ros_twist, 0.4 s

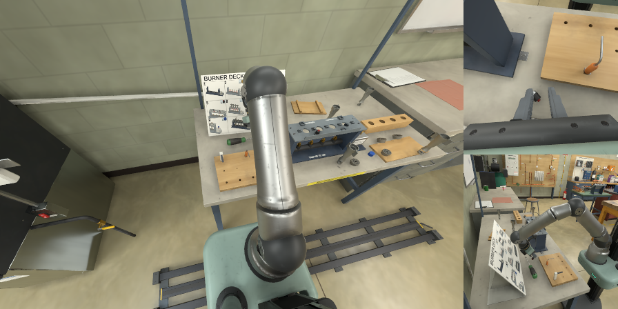R 512 -110 57, -54 -15 -83, -28 96 0, 25. Base. Camera 5 135 635, 59 -12 -80, -20 -98 0

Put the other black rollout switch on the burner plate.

twist: {linear: {x: 0.010, y: -0.007, z: 0.003}, angular: {x: -0.15, y: 0.25, z: 1.15}}
gripper: {position: 0.025}
cmd_vel: {linear: {x: 0.000, y: 0.000}, angular: {z: 0.000}}
